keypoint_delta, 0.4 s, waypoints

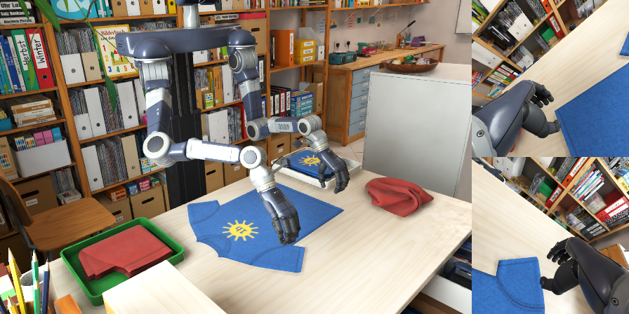R 110 608 877, -1 100 0, 59 1 -81, 41, tips 15 19 124, 21 75 125, 4 75 125, -12 76 122, -27 78 109. L 311 617 1164, -1 100 0, -66 0 75, 42, tips 15 -18 124, 21 -75 125, 4 -76 125, -12 -76 122, -28 -78 109. Base. Camera 717, -2 38 92, 100 5 0

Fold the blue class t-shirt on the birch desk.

R520572487497501505502501497t500500500i500500500m500500500r500500500l500500500 L512562498503500497497500504t500500500i500500500m500500500l500500500 B500500500
